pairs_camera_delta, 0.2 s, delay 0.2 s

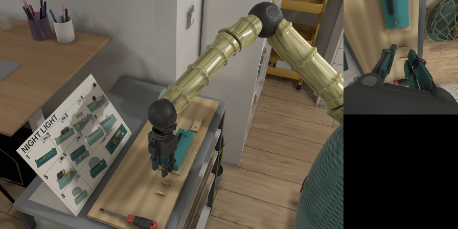R -29 172 1179, -1 75 66, 73 46 -51, 31. Camera 1026, 0 -75 -66

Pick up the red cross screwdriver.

position x=-32 y=+57 z=-68 rotation rx=-0.1 ry=+27.8 rz=+24.8 grip=+8
